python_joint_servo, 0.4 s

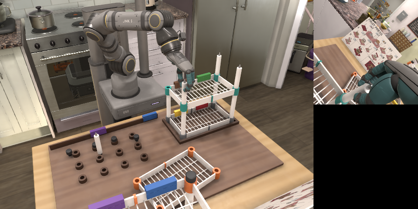R joints 61 35 96 84 -51 63 27, 536 61 240, 2 2 -100, 99 12 2, 13, tips 14 24 104, 20 49 105, 5 50 105. Torso joints 475. Base. Camera 1136 -308 663, -75 33 -57, 43 90 -3
arm.servo_j([1.060, 0.603, 1.683, 1.472, -0.882, 1.106, 0.475])
arm.gripper.move(0.013)
arm.move_thumb(0.014, 0.024, 0.104)
arm.move_index(0.020, 0.049, 0.105)
arm.move_middle(0.005, 0.050, 0.105)
torso.move(0.475)
base.move(0.000, 0.000, 0.000)

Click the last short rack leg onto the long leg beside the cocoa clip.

arm.servo_j([1.045, 0.597, 1.695, 1.354, -0.850, 1.195, 0.402])
arm.gripper.move(0.040)
arm.move_thumb(0.013, 0.012, 0.104)
arm.move_index(0.020, 0.064, 0.105)
arm.move_middle(0.005, 0.064, 0.105)
